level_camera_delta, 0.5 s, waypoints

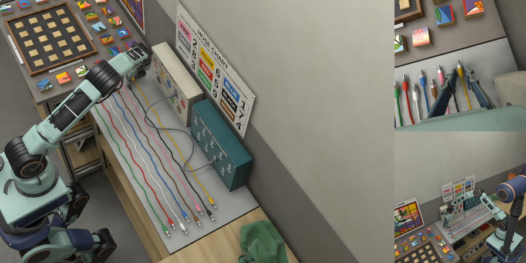R -194 1518 1303, -21 91 36, 86 0 51, 24. Base. Camera 1543, 5 83 56, 100 -6 0

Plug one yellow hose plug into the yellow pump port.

R501501499500500500476 B500500500
